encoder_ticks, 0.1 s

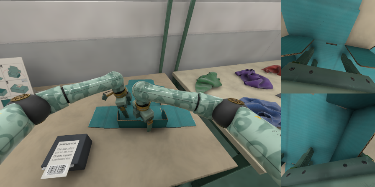R joints 85 11 -84 85 109 -112 -15, 505 -10 815, 0 -1 -100, -83 -56 1, 101. L joints 88 21 -86 73 112 -91 -14, 589 75 817, 1 -21 -98, 100 -2 1, 88. Torso joints 240. Base. Head 0 41. Camera 190 0 1282, 76 0 -65, 0 -100 0
3012,2176,1092,3013,3290,778,1879,101,3054,2286,1075,2875,3324,1016,1888,88,240,0,0,2048,2049,2513

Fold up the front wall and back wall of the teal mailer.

3006,2164,1088,2978,3303,771,1862,91,3043,2287,1072,2876,3302,1034,1884,90,238,0,0,2048,2047,2514
